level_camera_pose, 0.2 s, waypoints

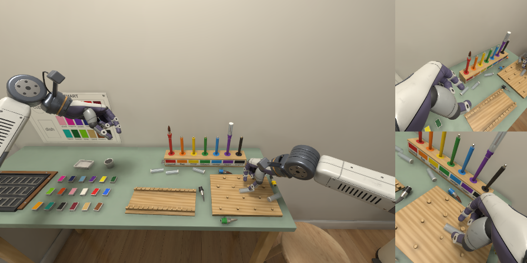R 187 494 412, -26 96 -6, -25 0 97, 13, tips 15 27 124, 15 67 125, 7 43 73, -10 40 65, -21 39 59. L -274 297 449, 56 78 -26, -32 -8 -94, 13, tips 15 -27 124, 15 -66 126, 6 -43 74, -10 -40 66, -21 -39 60. Base. Camera 558, 0 55 84, 100 0 0
R547623353474596494475500597013t500500500i500500500m500500500r500500500l500500500 L432574362556578474468492406013t500500500i500500500m500500500r500500500l500500500 B500500500

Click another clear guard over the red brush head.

R547625353471595493476500597014m500500501r500500501l500500501 Lt500501500
